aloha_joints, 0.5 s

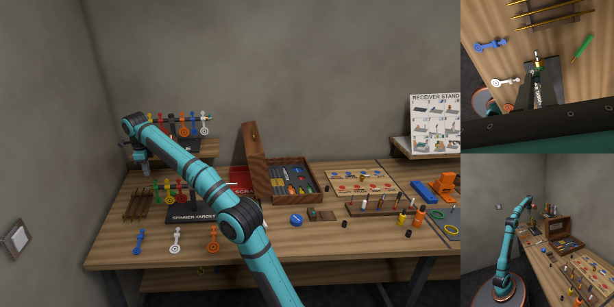R joints -18 27 47 0 106 137, 854 259 248, 0 -1 -100, 87 -49 0, 11. Base. Camera -215 454 939, 74 -42 -52, -51 -86 -4
[-0.317, 0.480, 0.818, -0.004, 1.844, 2.397, 0.10, 0.000, 0.000, 0.000]

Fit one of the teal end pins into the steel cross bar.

[-0.324, 0.480, 0.874, -0.001, 1.784, 2.431, 0.00, 0.000, 0.000, 0.000]
